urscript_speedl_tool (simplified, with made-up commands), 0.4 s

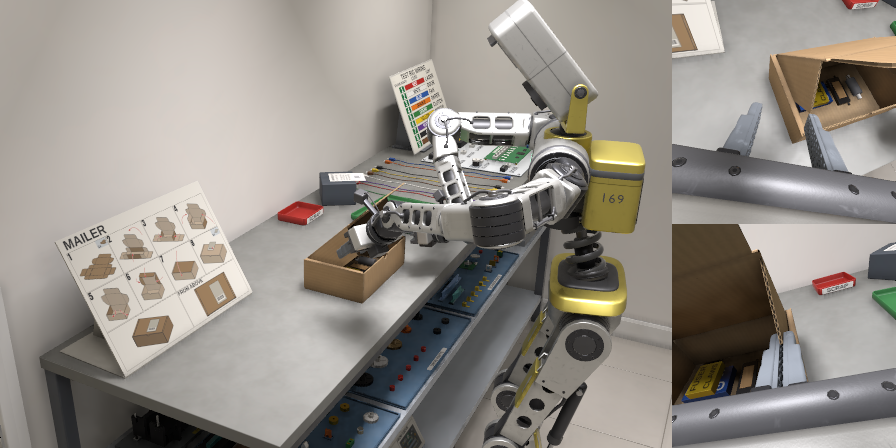R 148 743 1770, -86 16 48, 49 2 87, 2. L 38 696 1521, -44 65 62, 83 4 56, 48. Base. Camera 1699, 0 38 92, 100 0 0

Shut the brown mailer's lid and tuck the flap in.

right: speedl(in_tool([0.000, 0.000, 0.000, 0.00, 0.00, 0.00]), a=5)
right: rq_move(254)
left: speedl(in_tool([0.062, -0.044, -0.046, -0.46, -0.49, 0.50]), a=5)
left: rq_move(98)
set_base([0.000, 0.000, 0.000])
